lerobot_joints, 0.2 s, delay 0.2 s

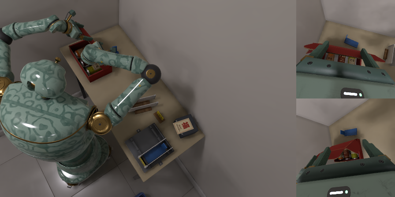R joints 129 33 -93 129 -138 111 106, 456 -109 318, 66 -5 -75, -56 -69 -45, 100. L joints 96 37 -71 108 -134 79 12, 571 59 291, 58 -47 -67, -63 -77 0, 100. Torso joints 312. Base. Camera -178 -397 1250, 43 -1 -90, 27 -95 14
{"right_j1.pos": 129.3, "right_j2.pos": 33.2, "right_j3.pos": -93.0, "right_j4.pos": 128.5, "right_j5.pos": -138.2, "right_j6.pos": 111.4, "right_j7.pos": 105.5, "right_grip.pos": 91, "left_j1.pos": 96.2, "left_j2.pos": 37.1, "left_j3.pos": -70.9, "left_j4.pos": 108.3, "left_j5.pos": -133.8, "left_j6.pos": 78.5, "left_j7.pos": 11.5, "left_grip.pos": 91, "t1.pos": 312.0, "forward.pos": 0.0, "left.pos": 0.0, "turn_left.pos": 0.0}

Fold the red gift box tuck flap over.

{"right_j1.pos": 129.4, "right_j2.pos": 33.1, "right_j3.pos": -93.1, "right_j4.pos": 128.4, "right_j5.pos": -138.2, "right_j6.pos": 111.5, "right_j7.pos": 105.5, "right_grip.pos": 91, "left_j1.pos": 88.5, "left_j2.pos": 43.9, "left_j3.pos": -70.4, "left_j4.pos": 117.9, "left_j5.pos": -139.6, "left_j6.pos": 72.8, "left_j7.pos": 17.3, "left_grip.pos": 91, "t1.pos": 311.8, "forward.pos": 0.0, "left.pos": 0.0, "turn_left.pos": 0.0}
